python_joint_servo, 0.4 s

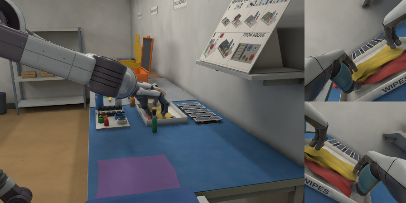R joints 93 7 -98 88 13 -78 95, 757 223 43, 30 1 -95, 95 4 30, 34, tips 22 31 153, 30 86 155, 6 85 154. L joints 61 68 -58 105 18 -38 66, 750 419 43, 30 1 -95, -95 -3 -30, 35, tips 21 -31 153, 30 -85 154, 6 -86 154. Torso joints 469. Base. Camera 512 -1118 455, 16 96 -25, 99 -17 -2
right.servo_j([1.628, 0.116, -1.719, 1.536, 0.230, -1.355, 1.654])
right.gripper.move(0.034)
right.move_thumb(0.022, 0.031, 0.153)
right.move_index(0.030, 0.086, 0.155)
right.move_middle(0.006, 0.085, 0.154)
left.servo_j([1.058, 1.192, -1.021, 1.828, 0.309, -0.672, 1.147])
left.gripper.move(0.035)
left.move_thumb(0.021, -0.031, 0.153)
left.move_index(0.030, -0.085, 0.154)
left.move_middle(0.006, -0.086, 0.154)
torso.move(0.469)
base.move(0.000, 0.000, 0.000)

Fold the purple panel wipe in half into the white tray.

right.servo_j([1.646, 0.119, -1.722, 1.553, 0.244, -1.365, 1.657])
right.gripper.move(0.035)
right.move_thumb(0.022, 0.030, 0.153)
right.move_index(0.030, 0.086, 0.154)
right.move_middle(0.006, 0.086, 0.154)
left.servo_j([1.066, 1.203, -1.017, 1.844, 0.323, -0.681, 1.141])
left.gripper.move(0.036)
left.move_thumb(0.021, -0.030, 0.154)
left.move_index(0.030, -0.085, 0.155)
left.move_middle(0.006, -0.086, 0.155)
torso.move(0.467)
